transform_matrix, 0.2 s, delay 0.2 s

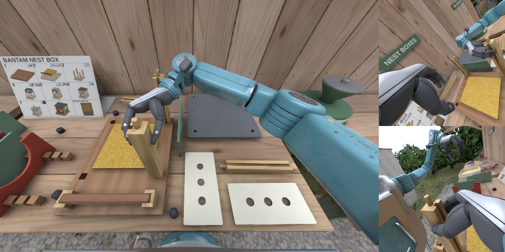R 332 109 249, -88 -3 -47, -4 100 0, 29, tips 15 23 124, 23 68 125, 6 67 125. L 355 400 373, 21 -14 -97, -80 55 -25, 50, tips 15 -14 124, 24 -79 125, 7 -80 125. Base. Head 0 48. Camera 153 0 495, 67 0 -74, 0 -100 0
right matrix: -0.473 -0.040 -0.880 0.332 -0.021 0.999 -0.034 0.109 0.881 0.002 -0.473 0.249; gripper: 0.029; thumb: 0.015 0.023 0.124; index: 0.023 0.068 0.125; middle: 0.006 0.067 0.125
left matrix: -0.568 -0.797 0.206 0.355 -0.823 0.551 -0.136 0.400 -0.005 -0.247 -0.969 0.373; gripper: 0.050; thumb: 0.015 -0.014 0.124; index: 0.024 -0.079 0.125; middle: 0.007 -0.080 0.125
base: 0.000 0.000 0.000
head: 0.001 0.838

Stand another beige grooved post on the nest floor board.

right matrix: -0.473 -0.039 -0.880 0.333 -0.020 0.999 -0.034 0.109 0.881 0.002 -0.473 0.244; gripper: 0.014; thumb: 0.018 0.050 0.116; index: 0.021 0.053 0.121; middle: 0.006 0.055 0.121
left matrix: -0.567 -0.797 0.206 0.355 -0.823 0.551 -0.136 0.400 -0.005 -0.247 -0.969 0.373
